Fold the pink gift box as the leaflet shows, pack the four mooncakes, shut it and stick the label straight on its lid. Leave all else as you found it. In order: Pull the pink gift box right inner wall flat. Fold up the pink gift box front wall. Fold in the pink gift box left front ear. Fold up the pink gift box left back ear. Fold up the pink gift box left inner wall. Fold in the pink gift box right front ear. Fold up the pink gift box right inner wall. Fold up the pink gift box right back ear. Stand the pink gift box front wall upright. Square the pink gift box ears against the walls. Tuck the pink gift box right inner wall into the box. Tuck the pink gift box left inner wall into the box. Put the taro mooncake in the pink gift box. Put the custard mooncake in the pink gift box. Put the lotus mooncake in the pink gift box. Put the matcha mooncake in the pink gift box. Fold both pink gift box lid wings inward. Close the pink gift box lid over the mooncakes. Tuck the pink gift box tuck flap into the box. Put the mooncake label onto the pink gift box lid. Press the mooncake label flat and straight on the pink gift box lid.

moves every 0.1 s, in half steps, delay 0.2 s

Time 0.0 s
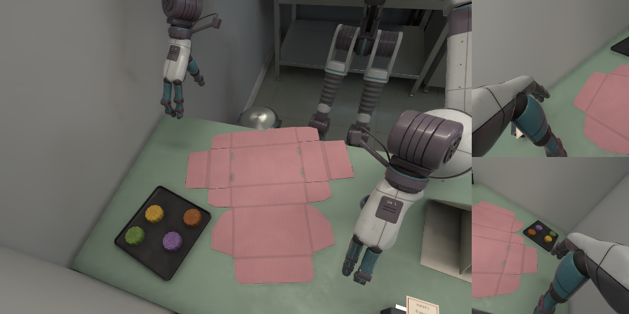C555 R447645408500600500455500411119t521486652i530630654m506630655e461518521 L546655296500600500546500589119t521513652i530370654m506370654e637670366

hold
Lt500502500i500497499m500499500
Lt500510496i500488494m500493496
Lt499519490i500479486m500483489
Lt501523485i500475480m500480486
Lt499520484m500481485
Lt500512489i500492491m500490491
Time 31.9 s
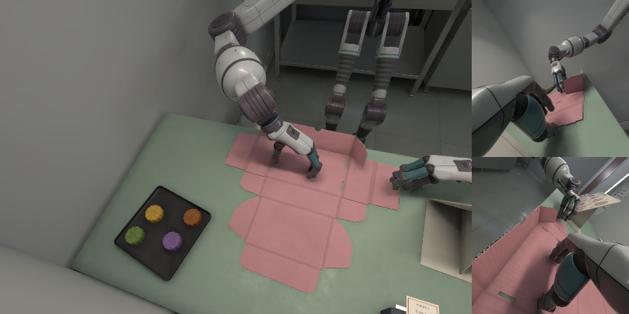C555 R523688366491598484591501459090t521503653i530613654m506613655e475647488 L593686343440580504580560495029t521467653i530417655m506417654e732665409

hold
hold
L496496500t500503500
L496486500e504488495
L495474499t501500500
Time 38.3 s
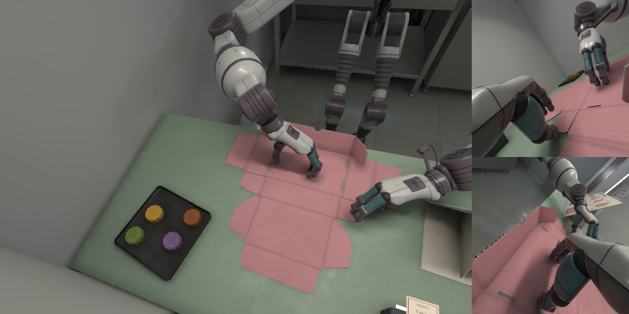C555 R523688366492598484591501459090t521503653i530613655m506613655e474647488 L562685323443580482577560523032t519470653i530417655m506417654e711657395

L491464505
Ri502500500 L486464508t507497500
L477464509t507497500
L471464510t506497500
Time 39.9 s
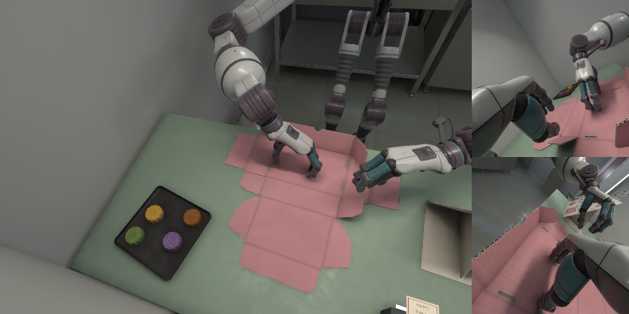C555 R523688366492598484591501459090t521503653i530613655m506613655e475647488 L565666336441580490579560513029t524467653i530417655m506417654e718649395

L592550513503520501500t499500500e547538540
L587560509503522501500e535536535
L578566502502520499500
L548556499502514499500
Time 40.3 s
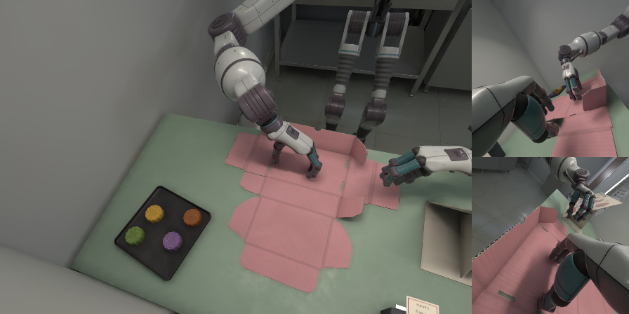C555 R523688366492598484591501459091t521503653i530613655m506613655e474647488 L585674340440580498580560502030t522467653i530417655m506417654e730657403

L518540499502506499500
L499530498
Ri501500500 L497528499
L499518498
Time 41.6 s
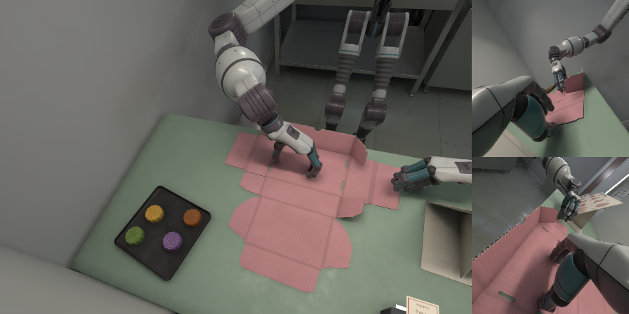C555 R523688366492598484591501459090t521503653i529613654m506613655e474647488 L594686342440580504580560494028t521465653i530417655m506417654e732664408

hold
Ri502499501 L496508500
Lt501504501
Lt501503501
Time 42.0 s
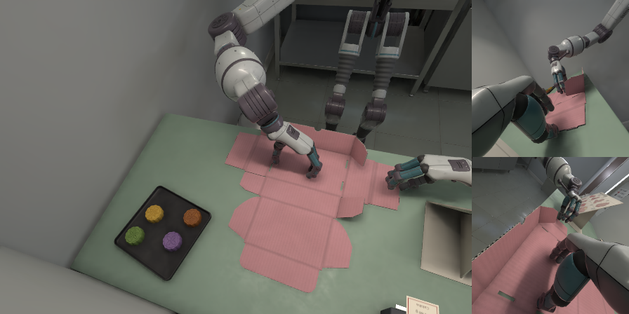C555 R523688366492598484591501459090t521503653i530613654m506613655e475647488 L591685343440580504580560494032t521469654i530417655m506417654e731663407

L492510502
L488510503t502502500
Lt502501500
Lt503499500
Ri503500500 Lt503498500
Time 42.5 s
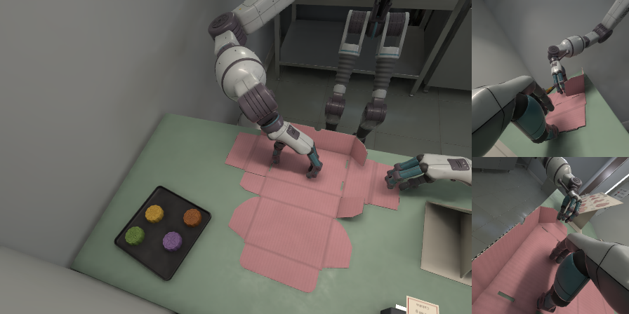C555 R523688366492598484591501459090t521503653i530613655m506613655e475647488 L591685343441580504580560494034t520471654i530417655m506417654e730663407

Lt503497500
Lt504497500
L493506500t504496500
Ri502500501 L496498500t504495500
L496494500
Ri502500501 L496490500t504493499
Ri502500500 L496482500t505492499
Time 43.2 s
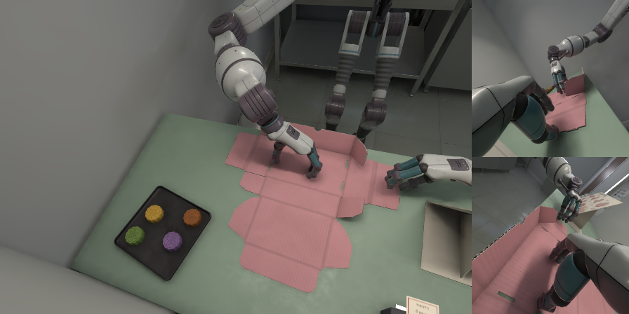C555 R523688366492598484591501459090t521503653i530613654m506613655e475647488 L590685343441581504580559494034t520472654i530417655m506417654e730662406

L494476501t505491498
L494482501t505491498
Lt505491498
Lt504491499
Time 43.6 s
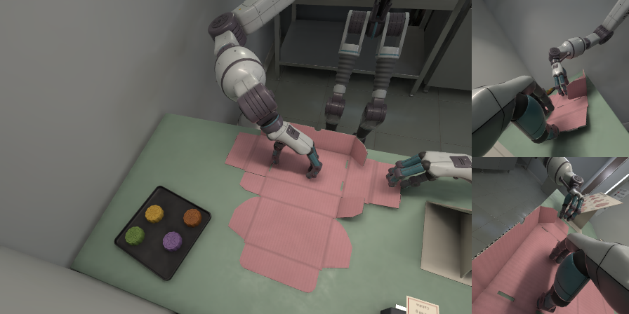C555 R523688365492598484591501459090t521503653i530613655m506613655e474647488 L590681343440580504580560494033t521471654i530417655m506417654e731661406

hold
L494502501
Ri501501500 L489490502
L484478505e498488492
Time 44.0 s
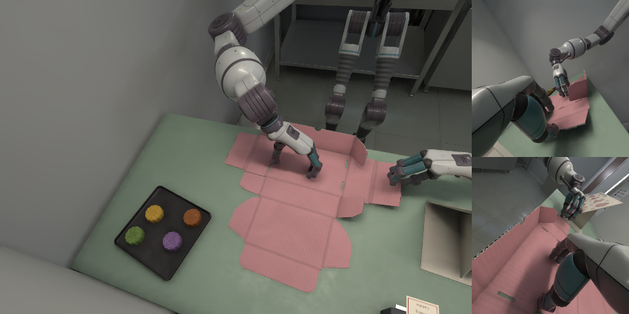C555 R523688365492598484591501459090t521503653i530613655m506613655e475647488 L591680343441580504580560494031t521468653i530417655m506417654e731661406

L479470508t504492498e497484490
L475470508e494488490
L469474511e489492490
L463480513t503494499e485494490
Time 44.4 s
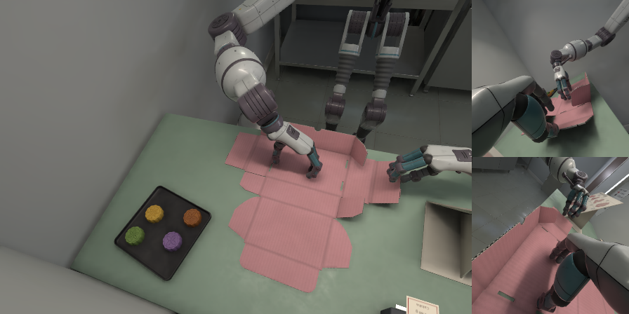C555 R523688366492598484591501459090t521503653i530613654m506613655e475647488 L589676343441580504580559494030t522467653i530417655m506417654e731658405

L462484514e482496490
R498518501503500505500i502500501 L460490515t502498500e482498490
L458496516t501500500e479500489
L460502515t500503501i500499500m500499500
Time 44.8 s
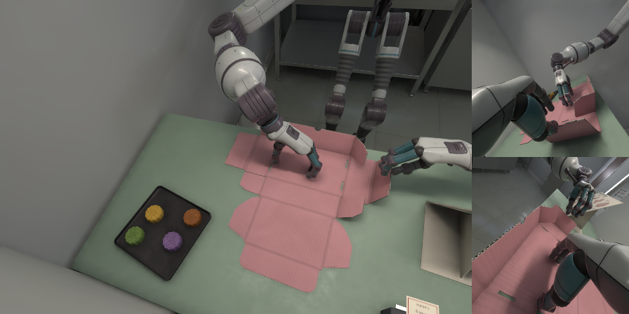C555 R523688366492598484591501459091t521503653i530614654m506613655e475647488 L582670346441580504580560494024t523461652i530417655m506417654e728656402

L488526503t500508501i500495500m500495500
R500518500 L519550489t500511501
L530570484t500511501
L520564490t499507501e508528516
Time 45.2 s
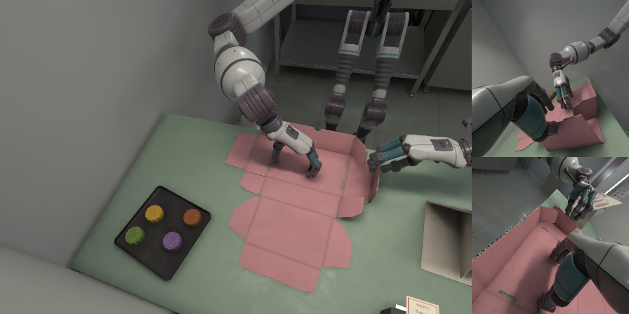C555 R522688366492598484591501459091t521503653i530614655m506613655e474647488 L578672348441580504580560494032t523466653i530414655m506414654e725656401

L493526500
L469482507t499501500
L456456512501500506500t499498499
L460454515502500515500t499496499
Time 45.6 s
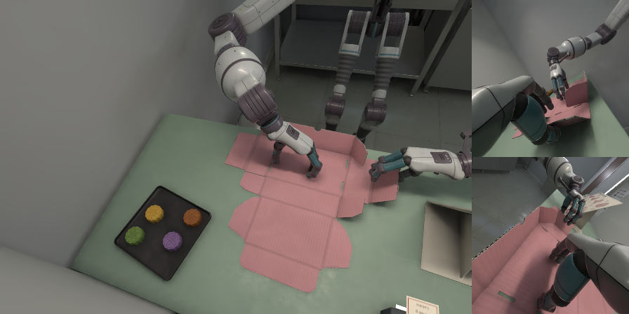C555 R523688366492598484591501459090t521503653i530613655m506613655e474648488 L580680347440580504580560494044t522476654i530412655m506412654e726662404

Ri502500500 L459460517502500522500t499495499
L455464518501500525500t500495500e475536508
Ri502500500 L449476519502500522500t500494500e467538508
L447484520501500521500e463540508
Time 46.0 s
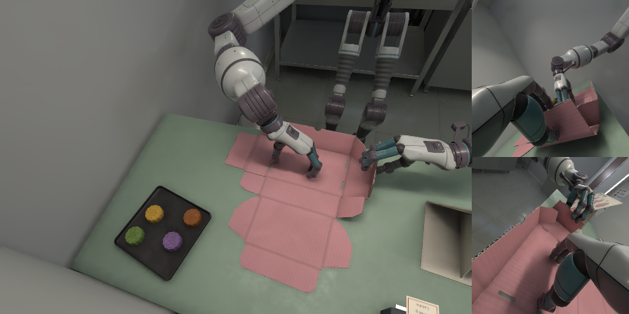C555 R523688366492598484591501459090t521503653i530613655m506613655e474647488 L571670351432573505573569495043t521475653i530412655m506412654e722664403

L460500515501500513500t501495500i500502500m500502500
Ri502504500 L475512505t502494499i500504499m500505498
Ri503505500 Lt503495499i500505499m500507498
L489520497t502498500i500502500
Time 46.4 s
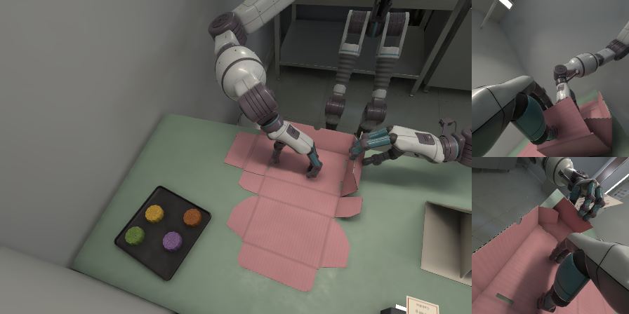C555 R523688366491598484591501459089t521503653i529610655m506613655e475647488 L564664355425566505566575495040t519471653i530413655m506407656e717668403

Ri503505500 Li500501500
Lt501501501
Ri502505500 Lt501502500i500501500
R502518499e506510494 Lt501502500
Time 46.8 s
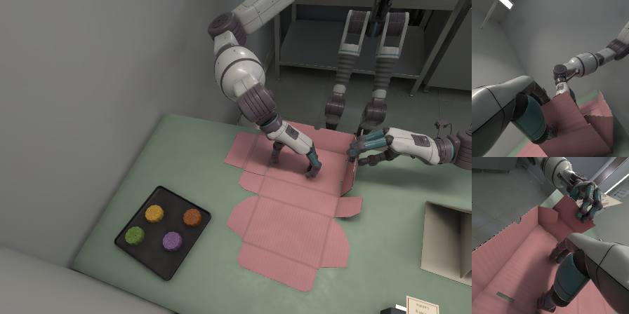C555 R522688366492598484591501459090t521503653i530612655m506613655e474647489 L563666355424565505565576495033t520468652i530415654m506413654e716670404

Ri502506499e515532494
Re524552490 Lt501501501m500501501
Re531562489 Li500499500
Ri502506500e537564487 Lt501502501
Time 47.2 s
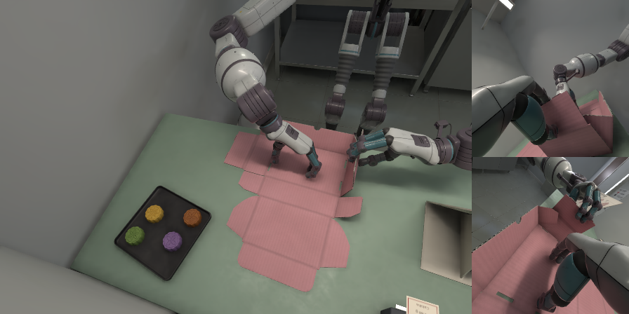C555 R522688366492598484591501459090t521503653i530612655m506613655e475650488 L563666355424565505565576495034t520469652i530416654m506414654e716670404

Ri502507500e540564485
R504518500e542562484
Re545562482
R503518498504500507500e550560479
